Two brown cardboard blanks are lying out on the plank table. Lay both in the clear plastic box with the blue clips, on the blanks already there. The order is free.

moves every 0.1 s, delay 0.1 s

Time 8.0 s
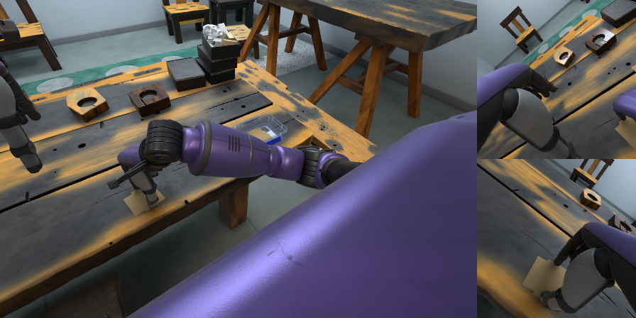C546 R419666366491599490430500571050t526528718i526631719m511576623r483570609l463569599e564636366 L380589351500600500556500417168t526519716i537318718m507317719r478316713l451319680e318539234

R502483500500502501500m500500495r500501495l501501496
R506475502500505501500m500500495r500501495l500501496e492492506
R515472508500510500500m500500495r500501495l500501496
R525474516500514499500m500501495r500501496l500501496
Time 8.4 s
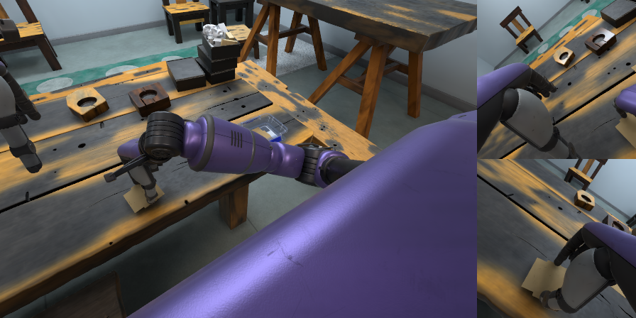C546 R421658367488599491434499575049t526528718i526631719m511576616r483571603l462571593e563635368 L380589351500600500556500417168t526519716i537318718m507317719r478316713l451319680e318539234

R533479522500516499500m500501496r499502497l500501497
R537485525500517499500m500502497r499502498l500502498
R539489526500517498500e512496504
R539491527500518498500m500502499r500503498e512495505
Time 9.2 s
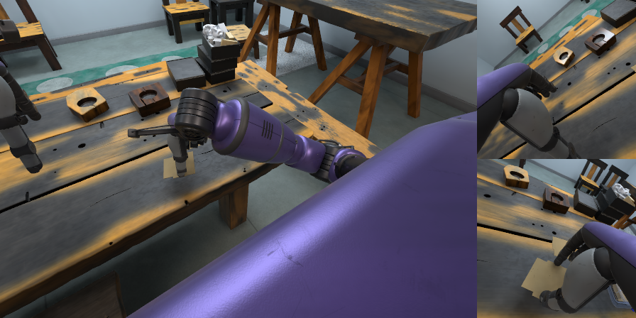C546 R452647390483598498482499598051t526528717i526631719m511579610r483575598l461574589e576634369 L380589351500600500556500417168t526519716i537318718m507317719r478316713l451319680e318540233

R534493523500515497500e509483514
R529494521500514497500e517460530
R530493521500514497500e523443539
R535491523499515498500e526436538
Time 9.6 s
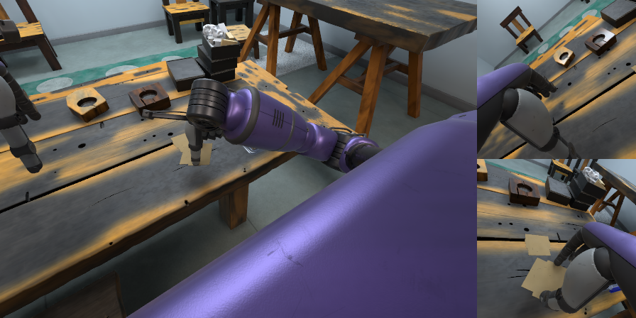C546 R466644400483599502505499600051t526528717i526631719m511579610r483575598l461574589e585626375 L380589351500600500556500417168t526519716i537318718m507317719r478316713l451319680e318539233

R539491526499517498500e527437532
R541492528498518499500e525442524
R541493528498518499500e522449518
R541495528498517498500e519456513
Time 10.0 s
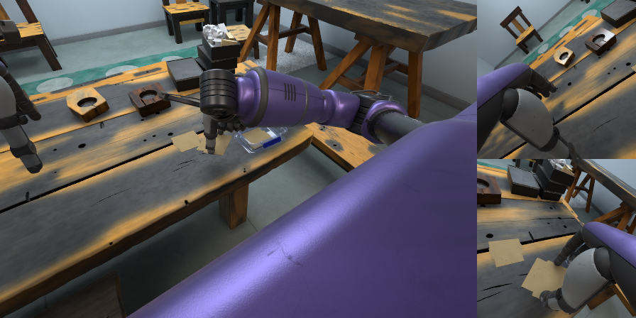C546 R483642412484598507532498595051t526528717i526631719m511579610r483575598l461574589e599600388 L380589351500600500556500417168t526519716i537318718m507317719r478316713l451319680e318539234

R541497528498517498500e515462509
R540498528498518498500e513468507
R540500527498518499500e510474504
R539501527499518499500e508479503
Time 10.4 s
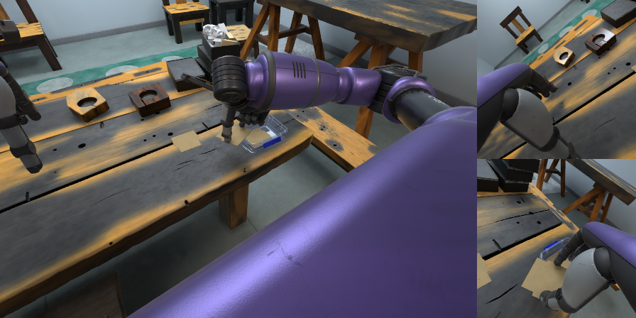C546 R500642424486598510556500583051t526528717i526631719m511579610r483575598l461574589e610583391 L380589351500600500556500417168t526519716i537318718m507317719r478316713l451319680e318539234

R539502527500517498500e506484502
R537502525500517498500e503487502
R533501523500516499500e500489502
R527501518500513499500e496492503
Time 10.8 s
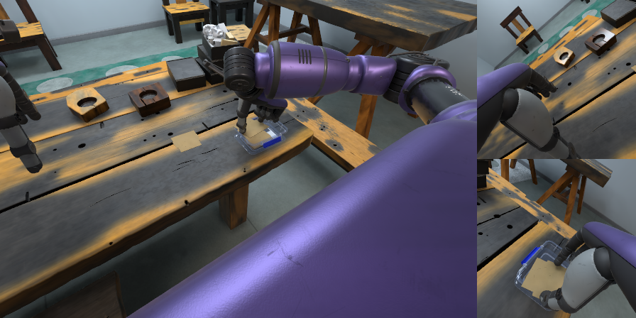C546 R517643436488599512576501565051t526528717i526631719m511579610r483575598l461574589e618574391 L380589351500600500556500417168t526519716i537318718m507317719r478316713l451319680e318539233

R521501514500509499500e494496503
R514501509500506498500e492501503
R508499505501504499500e488500504
Re488502504
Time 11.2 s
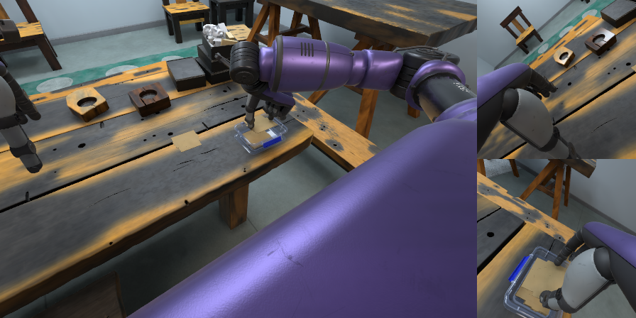C546 R525644442490599513584501554051t526528717i526631719m511579610r483575598l461574589e622571390 L380589351500600500556500417168t526519716i537318718m507317719r478316713l451319680e318540233

R501499499501500499500
hold
hold
hold
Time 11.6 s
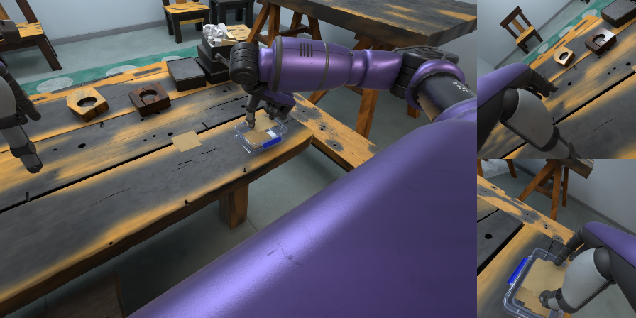C546 R526644442491599514584500554051t526528717i526631719m511579610r483575598l461574589e621571390 L380589351500600500556500417168t526519716i537318718m507317719r478316713l451319680e318539233

hold
R500498498
hold
R501498498
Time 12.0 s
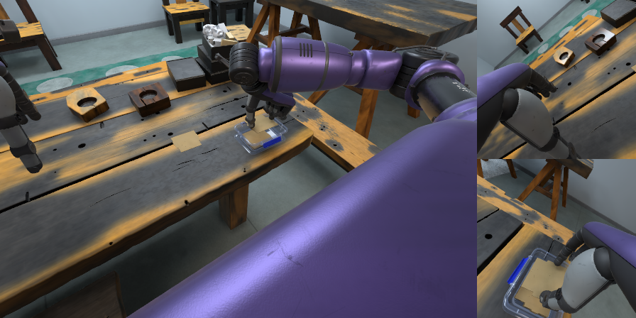C546 R525644442491599514584500554051t526528717i526631719m511579610r483575598l461574589e621571390 L380589351500600500556500417168t526519716i537318718m507317719r478316713l451319680e318539233

hold
hold
R500502499
R500506499
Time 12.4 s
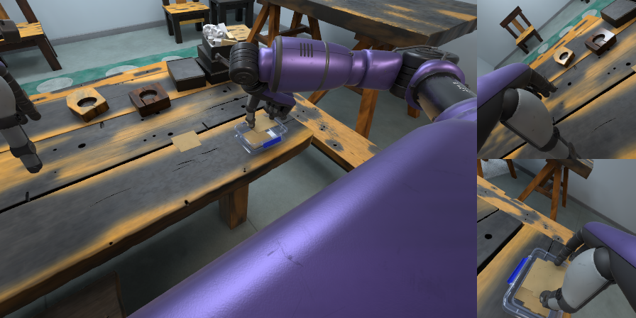C546 R526644442491599514584500554051t526528717i526631719m511579610r483575598l461574589e621571390 L380589351500600500556500417168t526519716i537318718m507317719r478316713l451319680e318539233

R500512500
R501517500
R501524499500500500500e490509502
R500527499
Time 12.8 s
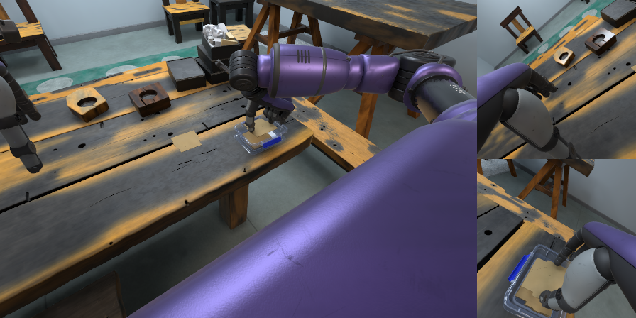C546 R526651442492599513584500554051t526528717i526631719m511579610r483575598l461574589e621573390 L380589351500600500556500417168t526519716i537318718m507317719r478316713l451319680e318539233

R500524500
R500519499
R500512498
R500506499
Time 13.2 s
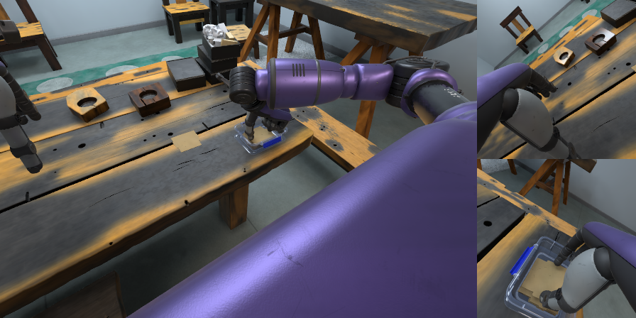C546 R525661442492599513584500554051t526528717i526631719m511579610r483575598l461574589e620576390 L380589351500600500556500417168t526519716i537318718m507317719r478316713l451319680e318539233

R501503499t500504500i500497500m500499504r499499503l501499502
Rt500501500i500502500m500499510r499498507l501498505
Rt500499500i500505500m500498517r500494512l502496513
Ri500506500m500498514r500497513l501497507
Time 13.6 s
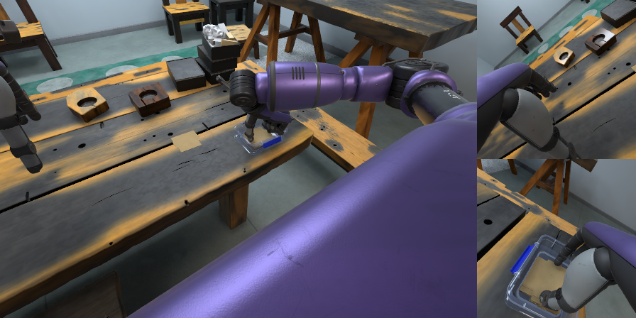C546 R525663442491599514584500554051t526528718i526632720m511578617r482573603l462572593e620577389 L380589351500600500556500417168t526519716i537318718m507317719r478316713l451319680e318540233

R500499499m500499509
Rm500500504r500500504l500500503
Rr500500503l501499504
Rl501499504
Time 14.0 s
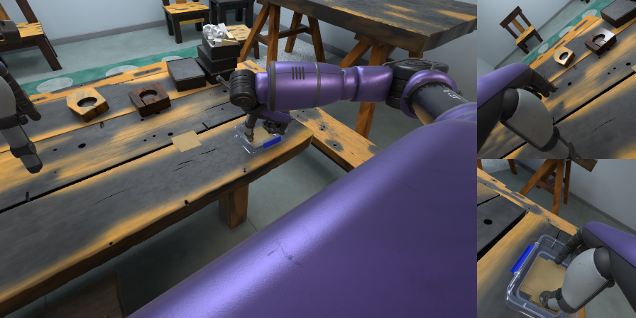C546 R525663442491599513584500554053t526527717i526637720m511576629r482570614l462569601e620577389 L380589351500600500556500417168t526519716i537318718m507317719r478316713l451319680e318540233

hold
Rl501500501
hold
hold
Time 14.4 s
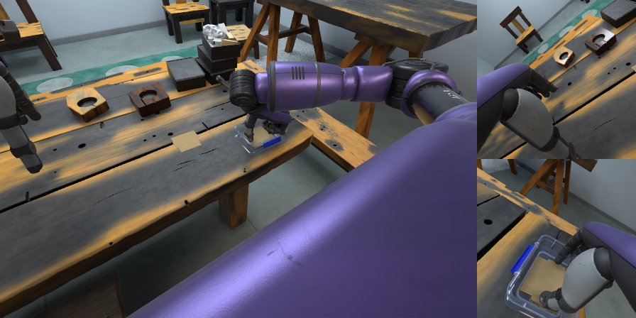C546 R525663442491599513584500554054t526527717i526637720m511576630r482570616l463568604e620577390 L380589351500600500556500417168t526519716i537318718m507317719r478316713l451319680e318540233

R501493499
R501487499
R500476499
R499467499t500496500i500504500e490490506
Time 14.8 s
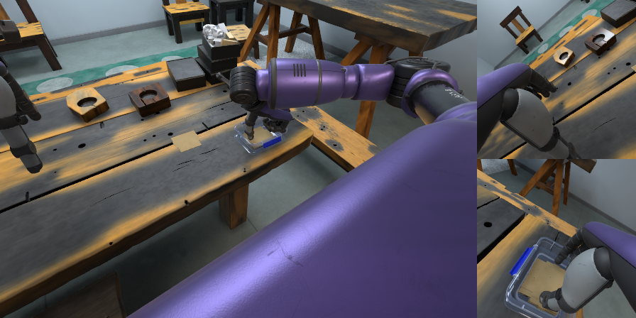C546 R526659442491599514584500554054t526527718i526637720m511576630r483570616l463569604e620577389 L380589351500600500556500417168t526519716i537318718m507317719r478316713l451319680e318539233

R492463499t500495500e483488509
R485465498i500504500e474484512
R474472498e462479516
R461482498499501499500e449480518
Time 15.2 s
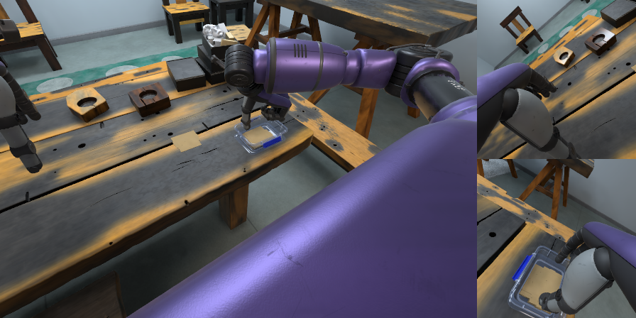C546 R521644442491599514584500554060t526523717i526641720m511576630r482570616l463569604e618570392 L380589351500600500556500417168t526519716i537318718m507317719r478316713l451319680e318539234

R451491497e440488517
R447497497e438494514
R449501496500500500500e438490511
R449502496e440480508
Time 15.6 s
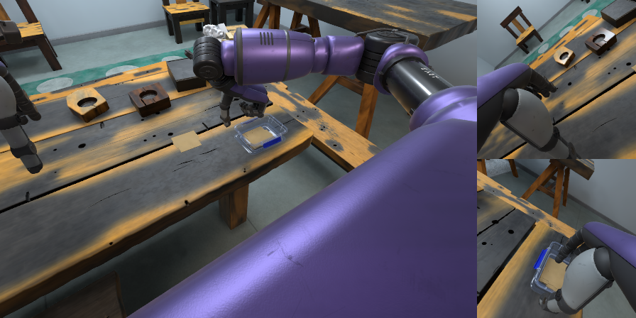C546 R500641441493599512585500552061t526522717i526641720m511576630r482570616l463569604e597563398 L380589351500600500556500417168t526519716i537318718m507317719r478316713l451319680e318539234

R449502496500500501500e439470505
R449504495e437469502
R450506496e439479498 Le501504502
R451510497e443498495
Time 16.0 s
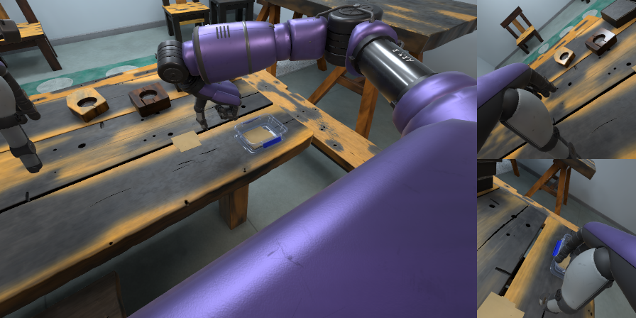C546 R477643440494599512586499551061t526522717i526641720m511576630r483570616l463569604e572550401 L380589351500600500556500417168t526519716i537318718m507317719r478316713l451319680e318539234

R452511498501500502500e444510492
R454518496e445519490
R457520496e452519489
R465522496501499502500e458521488
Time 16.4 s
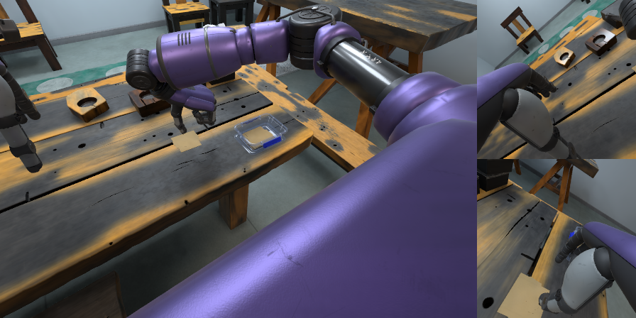C546 R456650439495599511586499550061t526522717i526641720m511576630r482570616l463569604e548550397 L380589351500600500556500417168t526519716i537318718m507317719r478316713l451319680e318538233

R475517498e471518490
R487513498e482514493
R497510497
hold
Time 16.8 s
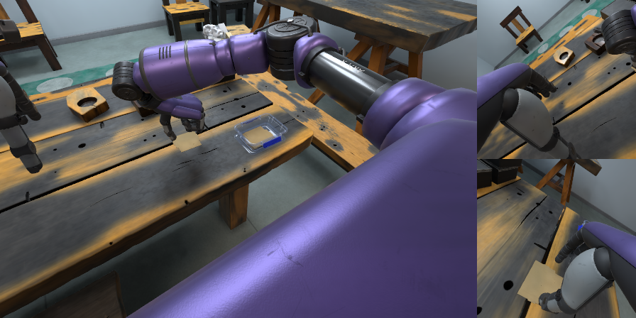C546 R446658438495599511586499550061t526522717i526641720m511576630r482570616l463569604e535556394 L380589351500600500556500417168t526519716i537318718m507317719r478316713l451319680e318539233

R502500499
hold
hold
R500506499
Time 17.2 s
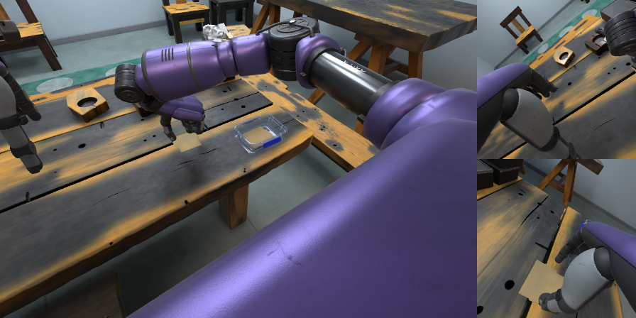C546 R446658438493599512586500551061t526522717i526641720m511576630r483570616l463569604e537556394 L380589351500600500556500417168t526519716i537318718m507317719r478316713l451319680e318539233

R499512499
R499515499
R499513499500500501500
R500510499
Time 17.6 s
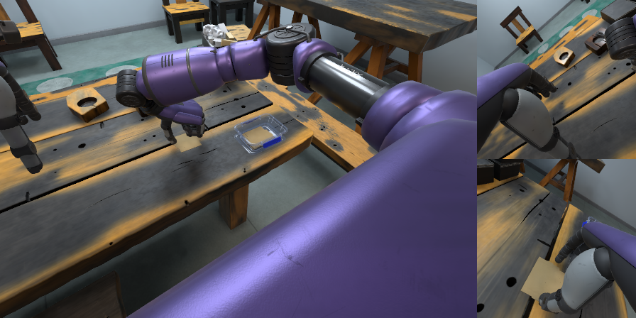C546 R445664438493599511586500551061t526522717i526641720m511576630r482570616l463569604e536559393 L380589351500600500556500417168t526519716i537318718m507317719r478316713l451319680e318539233

R501508499
hold
hold
R501502499
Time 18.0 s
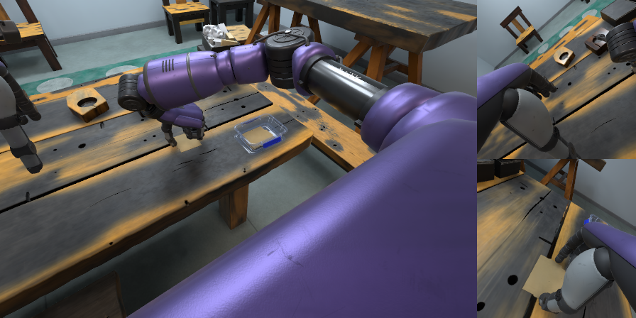C546 R445666438493599512586500551061t526522717i526641719m511576630r483570616l463569604e535561393 L380589351500600500556500417168t526519716i537318718m507317719r478316713l451319680e318539233

L501499499
Rt500505500i500496500
Rt500513500i500488500
hold
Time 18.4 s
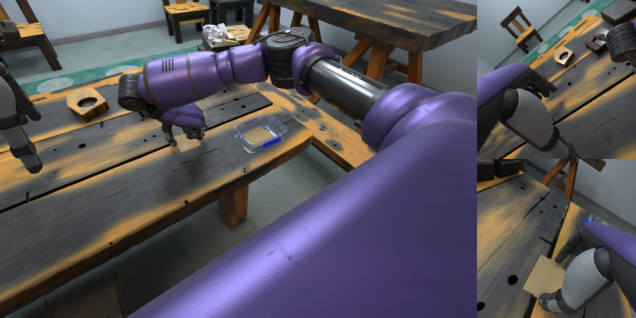C546 R445666438493599512586500551059t526523718i526641719m511576630r482570616l463569604e535561393 L380589351500600500556500417168t526519716i537318718m507317719r478316713l451319680e318539233

Rt500511500i500488500
Rt500498500i500499500
Rt501502499i501495499m500500498r500500498l500500499
Rt501505499i501492499m500499494r500500495l501500496
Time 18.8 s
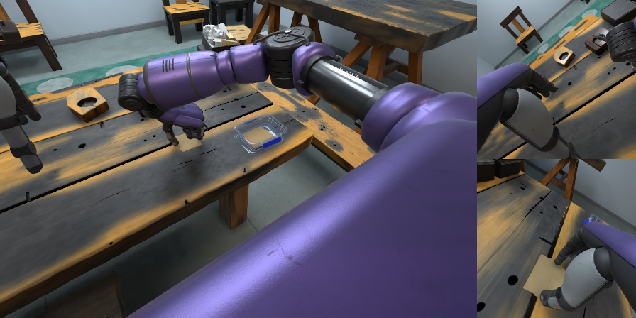C546 R445666439493599512586500551049t526530718i526634720m511576630r483570616l463569604e535561393 L380589351500600500556500417168t526519716i537318718m507317719r478316713l451319680e318539233

Rr500500495
R500501499m500500494r500500495l502501496
R500498499m500500494r500500495l501501496
R501493498
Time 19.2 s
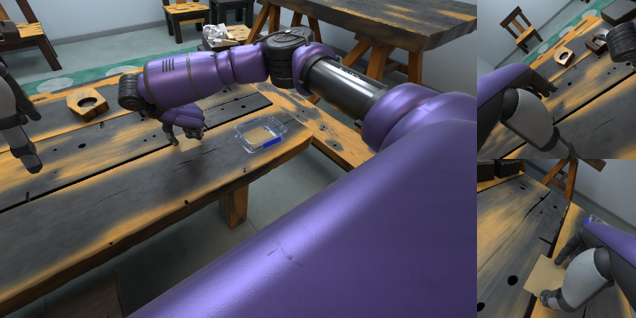C546 R445666439493599512586500551049t526530717i526634719m511576623r483570610l463569599e535561393 L380589351500600500556500417168t526519716i537318718m507317719r478316713l451319680e318539233

R502483499m500500495r500501495l500501496e493495498
R505474499m500500495r500501495l500501496e497490500
R514467500m500500495r500501495l500501496e507488503
R525466500m500501495r500501495l500501496e516487505
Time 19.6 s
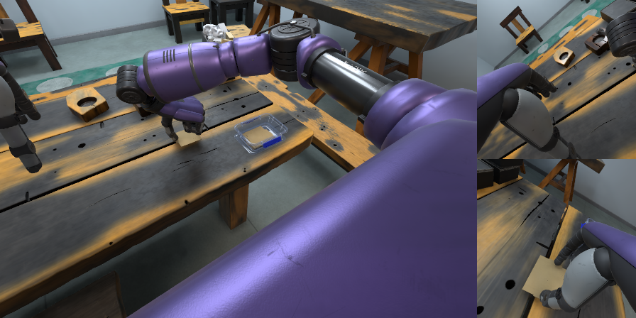C546 R447657438492599512586501551049t526530717i526633720m511576616r483570604l463571594e537556394 L380589351500600500556500417168t526519716i537318718m507317719r478316713l451319680e318538233

R536468502500499500500e527488508
R543473502m500502497r499502497l500502497e534490508
R548481502e536494507
R549483503m500502498r499502498e536495505
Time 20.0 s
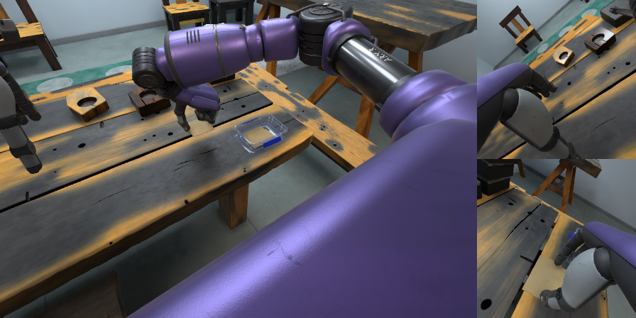C546 R463645439490599514585501552050t526529718i526633720m511578611r483572600l462573590e554549399 L380589351500600500556500417168t526519716i537318718m507317719r478316713l451319680e318539233

R551490502498500498500r499503498e536497503
R551492503
R552497502
R553502502
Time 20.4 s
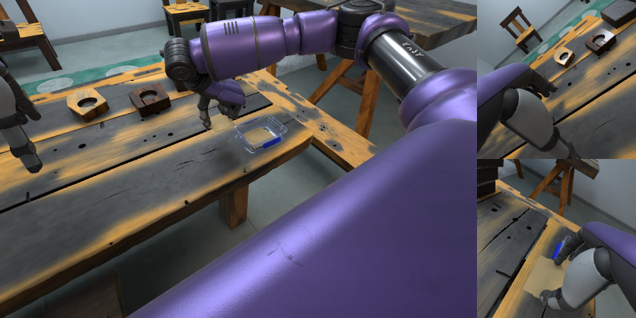C546 R484641441490599514585501553050t526529718i526633720m511579610r482574598l462573589e577546401 L380589351500600500556500417168t526519716i537318718m507317719r478316713l451319680e318539233

R553504503499500498500e536503497
R552504503e536500495
R550503502
R545502502
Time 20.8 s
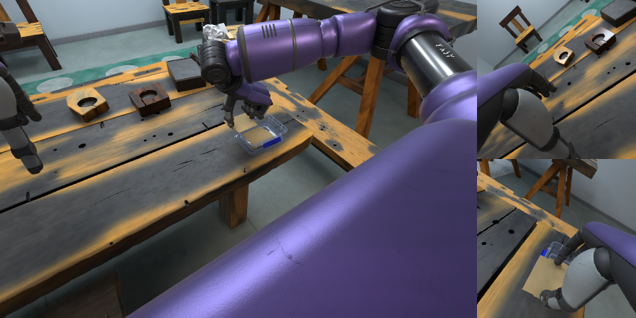C547 R507644442490599514584501554050t526529718i526633720m511579610r482575598l462573589e599547398 L380590351500600500556500417168t526519716i537318718m507317719r478316713l451319680e318540233

R538504501499500498500
R530503502
R521501500
R512500499500501499500
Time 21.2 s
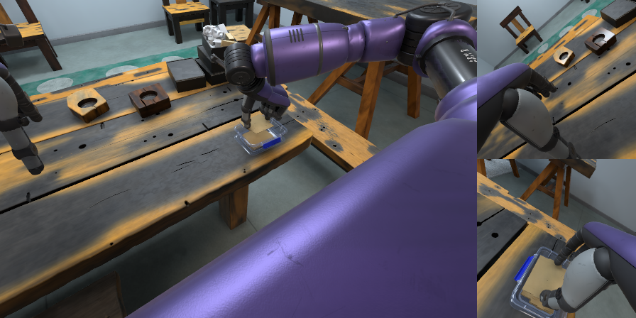C546 R522646443490599513584501555050t526530718i526633720m511579610r482575598l462573589e616548394 L380591351500600500556500417168t526519716i537318718m507317719r478316713l451319680e318539233

R505499500
hold
R500499499
hold
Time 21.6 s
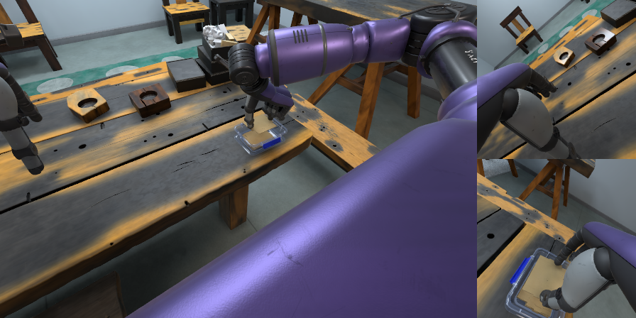C546 R524646443491599513584501554050t526529718i526633720m511579610r482575598l462573589e619548393 L380591351500600500556500417168t526519716i537318718m507317719r478316713l451319680e318539233

hold
R501502499
R501506499
R500512499
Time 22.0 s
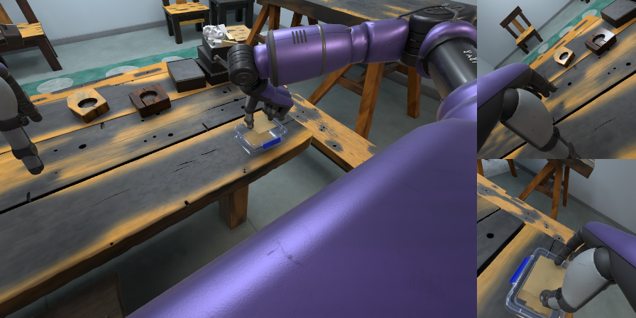C546 R524646443491599513584501554050t526529718i526633720m511579610r482575598l462573589e618548393 L380590351500600500556500417168t526519716i537318718m507317719r478316713l451319680e318539233

R500517499501500499500
R500522498
R500525498
R501524498e488510504
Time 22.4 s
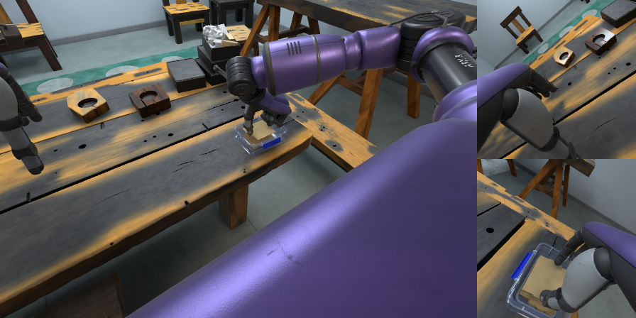C546 R524655443492599513584499554050t526529718i526633720m511579610r482575598l462573589e616552394 L380591351500600500556500417168t526519716i537318718m507317719r478316713l451319680e318539233

R501519499500500501500
R500511499
R501506498i501494499
Rt500504500i501496500m500498504r500499503l501499503
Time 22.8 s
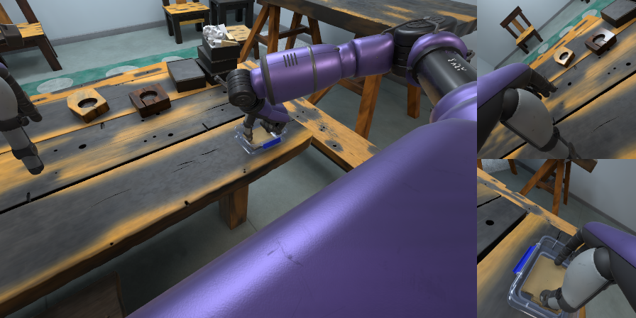C546 R524663443492599513584500554050t527529718i526633720m511579610r482575598l462573589e614555394 L380590351500600500556500417168t526519716i537318718m507317719r478316713l451319680e318539233

Rt500501500i500501500m500497513r500498506l501498505
Rt500498500i500504500m500501514r500497514l502496512
R500500499m500499515r500498508l501498507
Rl500499504
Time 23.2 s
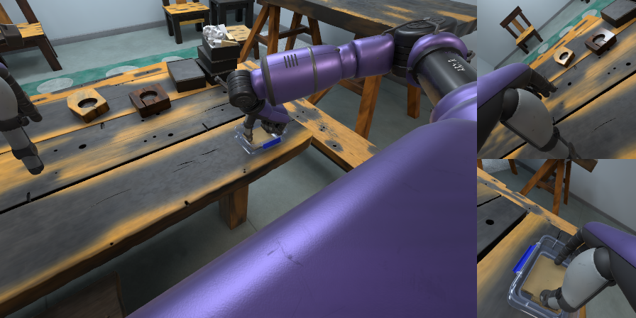C546 R524663443492599513584500554051t527529718i527635720m511578623r482571608l463570598e615555394 L380590351500600500556500417168t526519716i537318718m507317719r478316713l451319680e318539233

Rr500500504l500500503
Rr500498505
Rr500500504l501500503
Rr500500503l501500502
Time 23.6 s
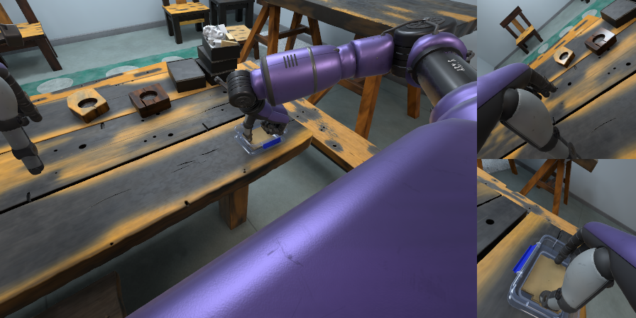C546 R524664443492599513584500554053t527528718i527636719m511576630r482570614l462569602e614555394 L380590351500600500556500417168t526519716i537318718m507317719r478316713l451319680e318539233

Rl501499502
Rr500500501
hold
R501498499
R501494499
R501488499
R500478499
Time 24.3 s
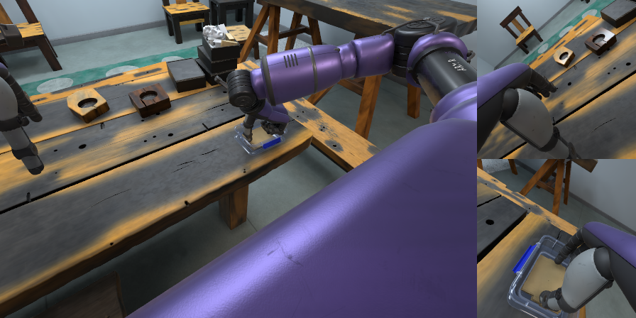C546 R524663443492599513584500554053t527527718i527636719m511576630r483570616l463568604e615555394 L380591351500600500556500417168t526519716i537318718m507317719r478316713l451319680e318539233

R501469499t500496500i500504500e495489502
R502460496t500487500i500512500e497485501
R503455491t500487500i500513500e497484501
R505455484
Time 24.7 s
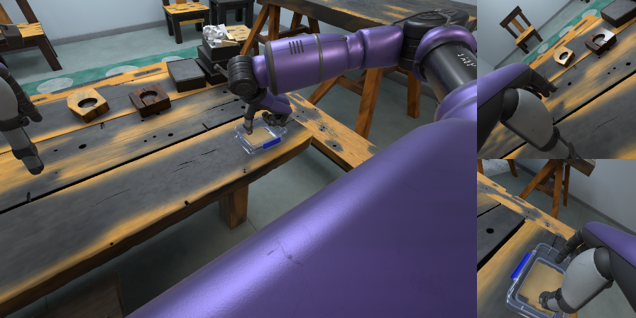C547 R524651442491599513584500554059t526523718i527641720m511576630r483570616l463568604e618550393 L380591351500600500556500417168t526519716i537318718m507317719r478316713l451319680e318540233

R508460475
R509461471
R510464469e500488500
R509471471e497479500 Le501504504
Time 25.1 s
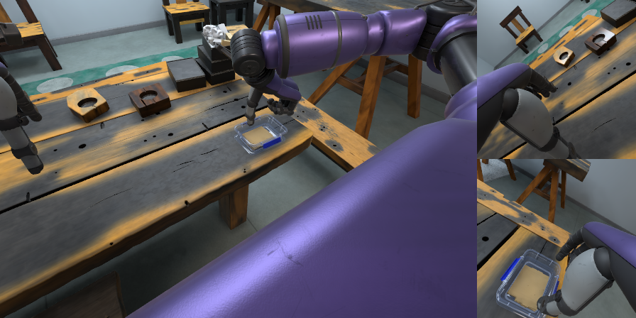C547 R527631433491599514584500554073t527514718i527650719m511576630r483570616l463568604e623544391 L380590351500600500556500417168t526519716i537318718m507317719r478316713l451319680e318539233

R507477476e494473500
R505484483e490479502
R504489490e488486503
R502495494e488492504
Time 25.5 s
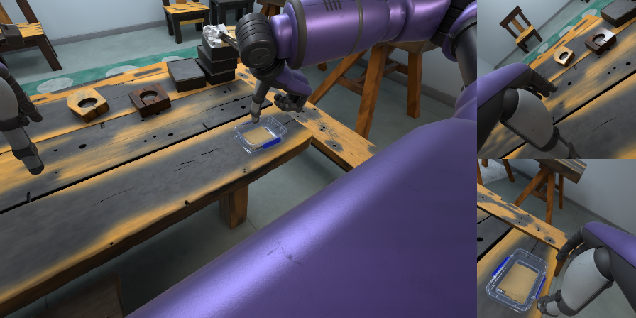C547 R530621423490598515584500554073t527514718i527650719m511576630r483570616l463568604e626535389 L380591351500600500556500417168t526519716i537318718m507317719r478316713l451319680e318539233

hold
R500499500
hold
hold
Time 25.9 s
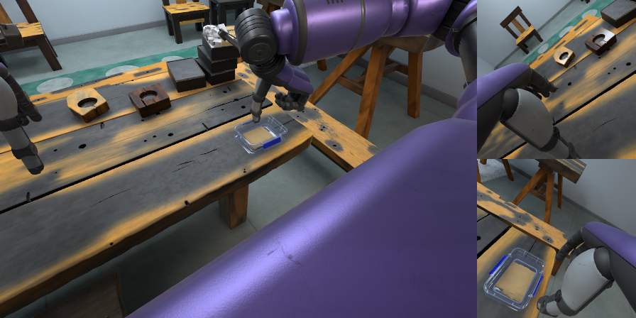C547 R531620421491599513584500554073t527514718i527650719m511576630r483570616l463568604e626532388 L380590351500600500556500417168t526519716i537318718m507317719r478316713l451319680e318539233

hold
hold
R501500499
hold
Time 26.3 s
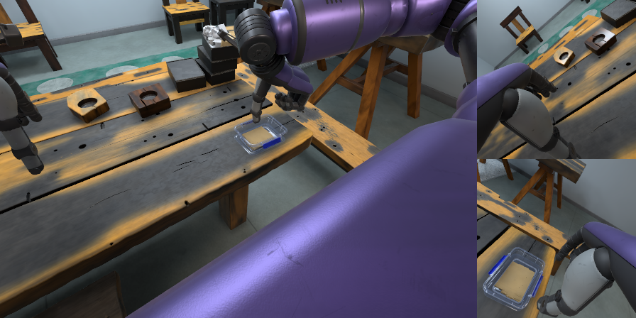C546 R531620421492599513584500554073t527514718i527650719m511576630r483570616l463568604e626532389 L380590351500600500556500417168t526519716i537318718m507317719r478316713l451319680e318539233

hold
hold
hold
hold
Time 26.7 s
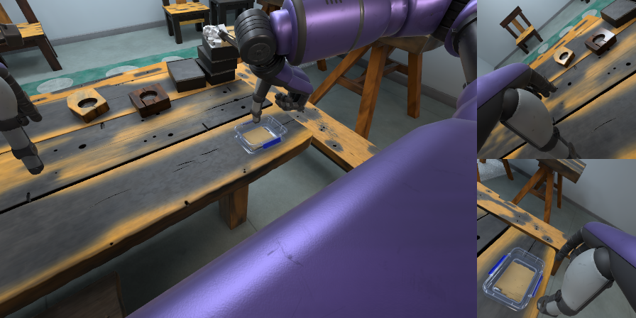C546 R531620422492599513584500554073t527514718i527650719m511576630r483570616l463568604e626532389 L380590351500600500556500417168t526519716i537318718m507317719r478316713l451319680e318539233

hold
hold
hold
hold
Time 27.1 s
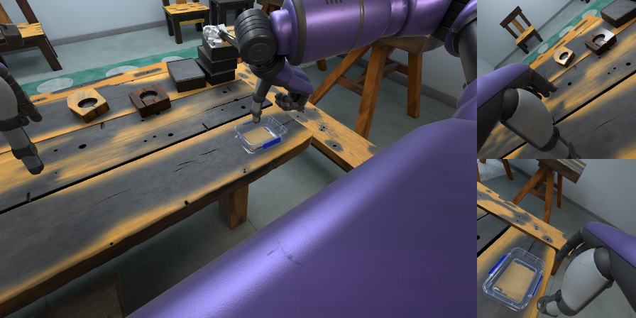C546 R531620422492599513584500554073t527514718i527650719m511576630r483570616l463568604e626532389 L380590351500600500556500417168t526519716i537318718m507317719r478316713l451319680e318539233

done
